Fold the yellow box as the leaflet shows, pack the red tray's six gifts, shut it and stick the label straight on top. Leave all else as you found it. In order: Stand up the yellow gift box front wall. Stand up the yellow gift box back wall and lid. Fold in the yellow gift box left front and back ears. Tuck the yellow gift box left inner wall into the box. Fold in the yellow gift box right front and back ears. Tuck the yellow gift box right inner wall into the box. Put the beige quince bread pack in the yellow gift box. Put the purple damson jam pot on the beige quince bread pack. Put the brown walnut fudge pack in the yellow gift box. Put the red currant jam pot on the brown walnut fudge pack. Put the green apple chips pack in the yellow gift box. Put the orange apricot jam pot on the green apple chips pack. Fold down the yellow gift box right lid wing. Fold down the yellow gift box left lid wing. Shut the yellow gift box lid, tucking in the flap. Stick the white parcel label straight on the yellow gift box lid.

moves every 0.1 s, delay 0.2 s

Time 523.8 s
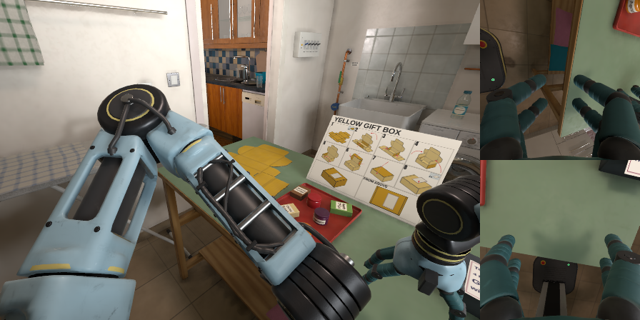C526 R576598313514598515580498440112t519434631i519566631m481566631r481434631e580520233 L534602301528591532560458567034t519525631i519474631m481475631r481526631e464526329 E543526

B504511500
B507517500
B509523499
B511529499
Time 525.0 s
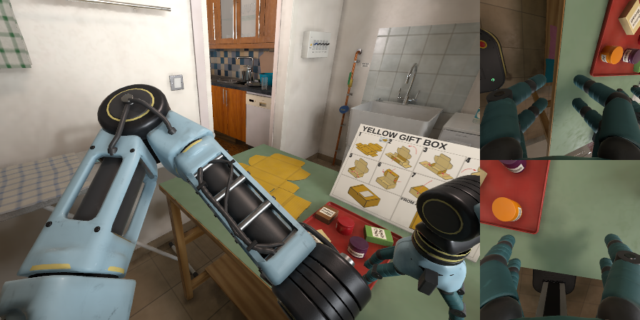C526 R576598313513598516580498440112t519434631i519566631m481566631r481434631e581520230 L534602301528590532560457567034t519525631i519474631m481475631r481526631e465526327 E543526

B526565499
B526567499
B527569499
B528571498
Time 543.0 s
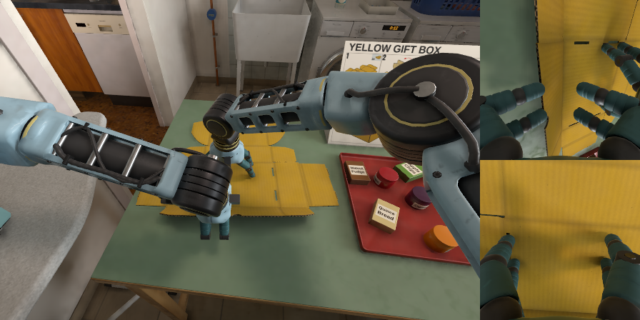C547 R492620352498598521600500507112t519434631i519566631m481567631r481433631e548535299 L488610317500591541501459591032t519525609i519477607m481477607r481525610e415539300 E502547

Rr500505502 Lm500499502
Li500499503m500498503
L500505501m500498504
Rm500496502 L499509492i500498503m500497504
R500506498 L497516483i500498503
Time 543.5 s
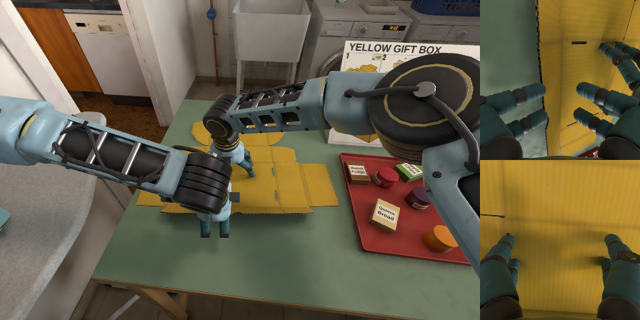C547 R492620352499598521600500507112t519434631i519566631m481567631r481433630e548535299 L488610318500591542501458591032t519525609i519477607m481477607r481525610e415539300 E502547

R500496498 L492525475m500498503
R511490498r500506503 L487528477
R532488498 L483527485m500501500
R549490498 L485520498i500501499m500501499
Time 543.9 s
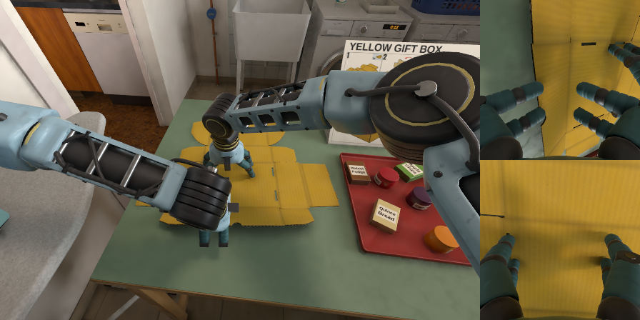C547 R492619351499598520600500507112t519434631i519566631m481566631r481433630e548535297 L487614313500591542501458591034t519525609i519475610m481474610r481525610e415540300 E502547

R555497498m500501499r500499500 L491512508
R546507498m500502499r500497498 L496506516498500501500
R529516499r500496498 L499504518494500501500m500500499e496497498
R513517499 L499499518488500500500t500499499i500501499m500501499r500499499
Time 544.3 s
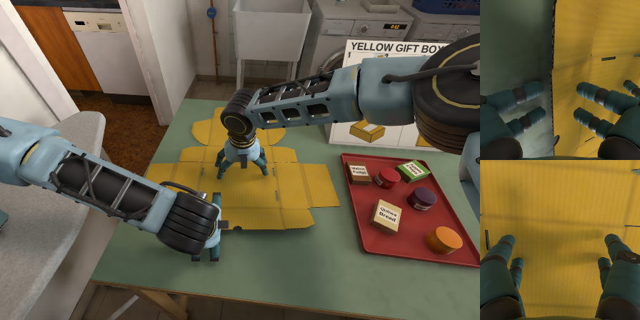C547 R504616350500598522600498508112t519434631i519566631m481564632r481438633e559530296 L482621310501591542501458591034t519525609i519475610m481475610r481525610e412544299 E502547

R504512499 L499491515482500500500t500496498i500506497m500505497r500494497
L500484514476500500500t500495500i500504500m500504500r500496500
Rm500501500r500502501 L501481515473500500500t500498500i500503499m500503499r500497499
L502480518475500499500t500497498i500507497m500506497r500495497
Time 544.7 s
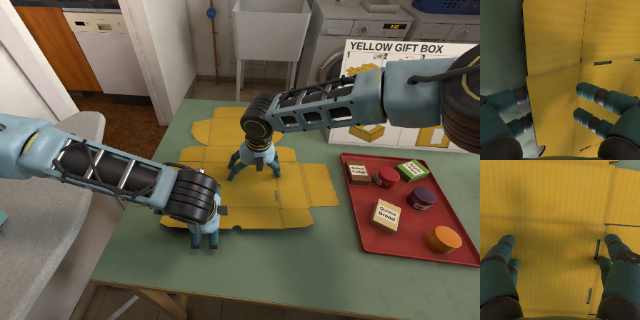C547 R510619350499598522600499508112t519434631i519566631m481565631r481432630e564530296 L482621316500595532501468595031t519524609i519476609m481476609r481523609e410543298 E502547

Rm500501499r500503501 L502482523480500499500t500495496i500512493m500511493r500491494
L502485527487500499500i500511493r500492495
Rm500502499r500504502 L502489530t500494498i500510495m500510495r500493498
L501495532497500500500t500501502i500496503m500497503r500506505
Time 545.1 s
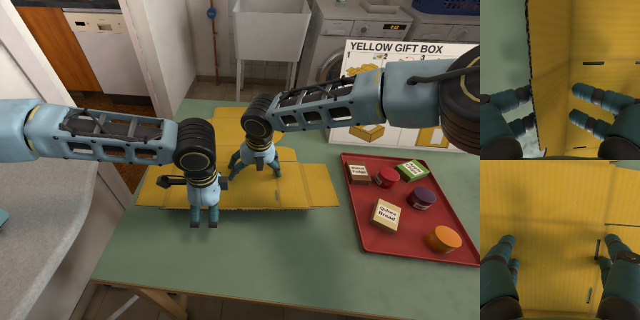C547 R510619350499598521600499508112t519434631i519566631m481565631r481432630e564530297 L482616320500600506501494600023t519519607i519480608m481480608r481517606e411542298 E502547

L501501533m500494505e512502506
Rr500505502 L500507531i500493504m500493504
L500512527t500502501i500496503m500496503r500503502
Rr500505502 L500514522
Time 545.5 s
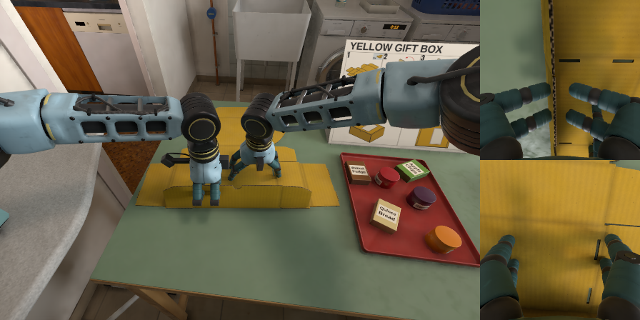C547 R510619351499598521600499508112t519434631i519566631m481566631r481432630e564531297 L482614330500600500501500600020t519518608i519481608m481482608r481517607e414543300 E502547

Rr500506503 L500514517
L500512512i500501500
L500510508m500502500
Rm500501500 L500506503i500505499m500504500
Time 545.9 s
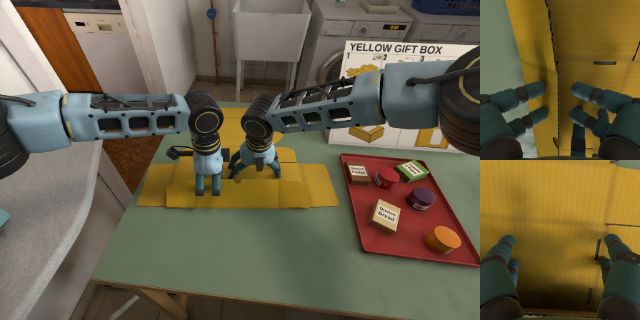C547 R510620351499598521600500508112t519434631i519566631m481566631r481432630e564531297 L482617337500600499501501600027t519520609i519476611m481477611r481520609e417546302 E502547

Rr500507503 L500500497i500506499m500506500
L500495490i500508499m500507499
Rm500500501r500508503 L500491485i500508499m500507499
R501500499t500512500i500488500m500487501r500515501 L500490479t500498499i500500499m500504498r500497499
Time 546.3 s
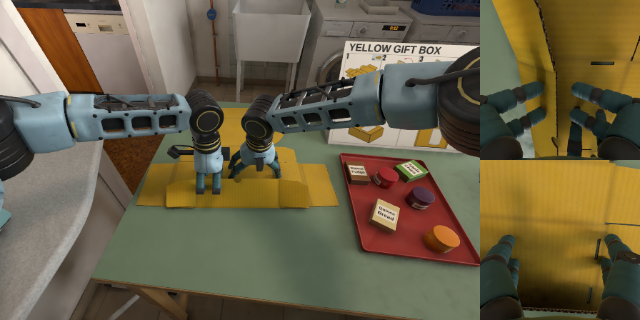C547 R510620351499598521600500507112t519434631i519566631m481567631r481432631e564531298 L482617338500600499501501600028t519520609i519475610m481476610r481520609e418546303 E502547

R502483499r500514500 L500491475t500496499i500500498m500504497r500494498
R506463499t500511499i500489499m500488500e506479491 L500493474t500496498r500495497e491492495
R512445499t500510499i500490499m500489499r500513500e513471486 L500495475t500496499i500501498m500504498r500495498e493493496
R517436497t500512500i500489500m500490500r500512500e518470483 L500497477i500502498r500496499
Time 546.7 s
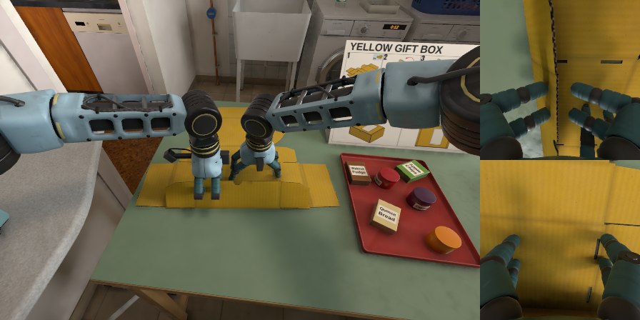C547 R511619350500598520600499507098t519443632i519558632m481560632r481438631e565530296 L482615332500600500501500600023t519518608i519479609m481481609r481517609e415544300 E502547

R520434497t500513500i500488500m500489500r500512500e521473482 L500500481t500497499i500502498m500503499
R518444498t500513500i500488500m500488500r500512500e518480485 L501501486t500497499i500503498m500504498r500496499
R512463499t500512500i500488500m500489500r500512500e511488491 L501501490i500504499m500504499r500496499
Rt500512500i500488500m500489500r500512500 L500500493t500497500i500504499m500505499r500496499
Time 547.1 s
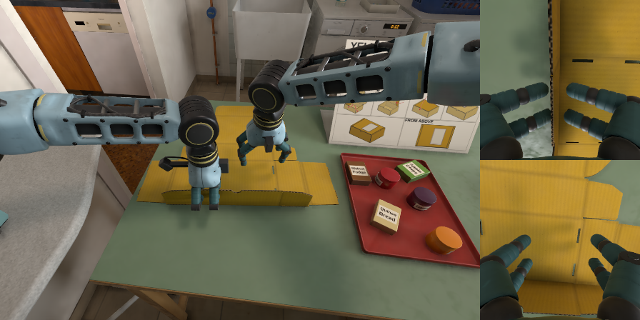C547 R515600349500598522600498508072t519457631i519545631m481548631r481454631e570520291 L482613325500600500501500600017t519514607i519481607m481484607r481512607e412542298 E502547

Rt500512500i500488500m500488500r500512500 L500500496t500497500i500504499m500505499r500496499
Rt500511500i500488500m500488500r500512500 Lt500496499i500504498m500505498r500496498
Rt500505500i500489500m500488500r500512500 Lt500496499i500505498m500505498r500495498
Rt500503500i500495500m500493500r500505500 Lt500496499i500505499m500505498r500495498
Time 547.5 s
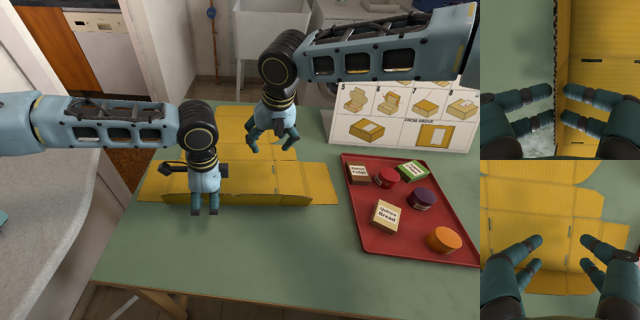C547 R518591349500598521600498508043t519472631i519532631m481535631r481467631e573517288 L482614322500600500501500600009t519510607i519485606m481489606r481508606e411542298 E502547

Ri500496500m500494500r500505500 Lt500496499i500505499m500506497r500494498
Rt500502499i500497499m500497499r500503499 Lt500496498i500504499m500508496r500494497
Rt500506499i500491498m500492498r500509498 Lt500496498i500504498m500509495r500493496
Rt500502500i500497499m500496499r500503499 Li500505498m500509494
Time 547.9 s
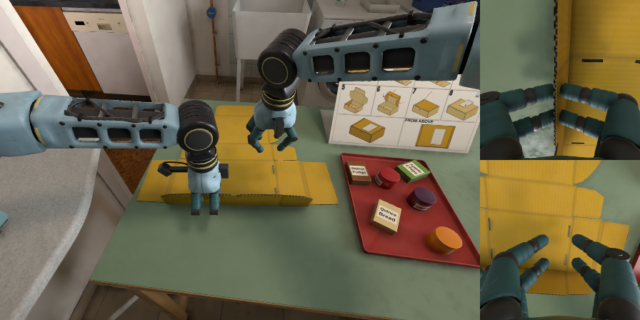C547 R518591349501598521600498508028t519478631i519523631m481524631r481477631e573517288 L482614322500600500501500600001t519507606i519490604m481491606r481505605e411542298 E502547

Rt500504499i500493498m500492498r500507498 Li500505497m500509493r500492495
Rt500497501i500503501m500502501r500497501 Lt500496497m500510492r500492494
Li500506496r500491494
Li500506495m500511491r500491493
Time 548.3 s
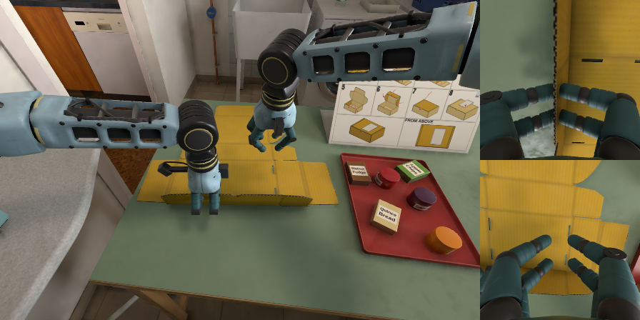C547 R518591349501598521600498508019t519482630i519517630m481518630r481483630e573517288 L482614322500600500501500600000t519506606i519490605m481491607r481505606e411542298 E502547

Lt500495497i500507495r500490493
L499501498t500495496m500512490r500490492
Li500507494r500489492
Ri500501500 Lt500494495i500508493m500513489r500489491
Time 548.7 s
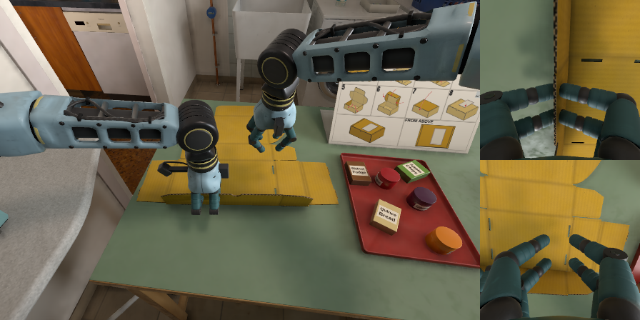C547 R518591349501598521600498508024t519479631i519520631m481520631r481480631e573517288 L482614322500600500501500600000t519506606i519491605m481491607r481505606e411542298 E502547

hold
Li500509493m500514488r500488490
R501499499499500501500
R508494499497502507500 L495499495500504500500t500494496i500508494m500513489r500489491
R516489498495504513500 L490498491500509500500t500495496
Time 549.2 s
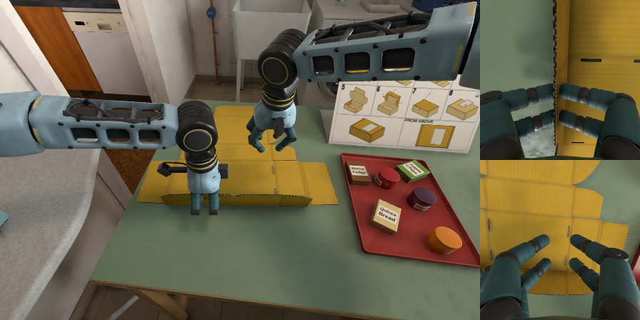C547 R518591349500598521600498508025t519479631i519521631m481521631r481479631e573517288 L482614322500600500501500600000t519505606i519491605m481491606r481505606e411542298 E502547

R522485497493505519500 L485498487500514500500
R525483496492505521500 L483498484499518501500t500495497m500512490r500489492
R526483496492505522500 L482498483499520501500i500507494
R526484497491505522500 L481499484499521501500
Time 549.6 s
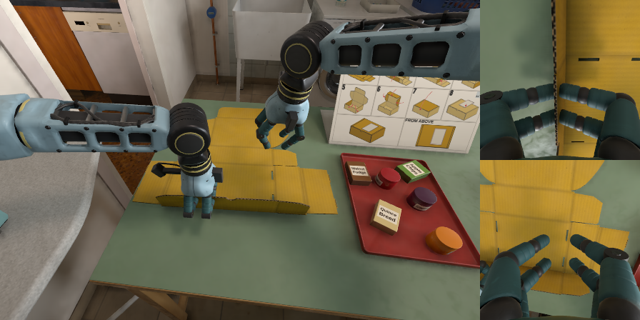C547 R522588349487598516599512504025t519479631i519521631m481521631r481479631e580519287 L479613320500600501511499599000t519505606i519491605m481492606r481505606e408542296 E502547

R526486497491506522500 L483501486500519500500r500489491
R526488497491506522500 L485502488499516500500t500496497
R526492497491506521500e530520487 L490499492498511499500
R526495497492505522500e527521488 L494493496497506498500
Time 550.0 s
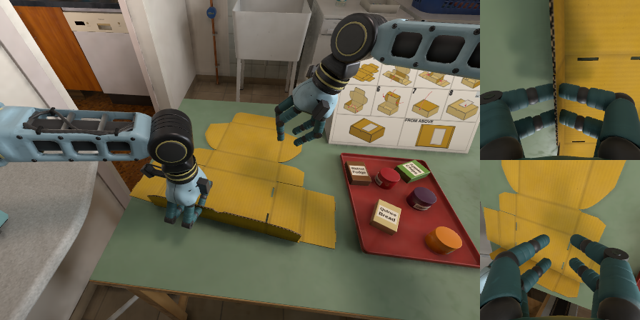C547 R530583348465593509593536496025t519479631i519521631m481521631r481479631e594524283 L473613315500600500532500595000t519505606i519491605m481492606r481505606e402543292 E502547

R525499496491505522500 L496485500494503496500
R525501496492505522500 L496479503492501494500e494496494
R525504496491506522500 L495474506490500492500e491496492
R525507496491506521500e521534489 L494470507489500491500e492496492
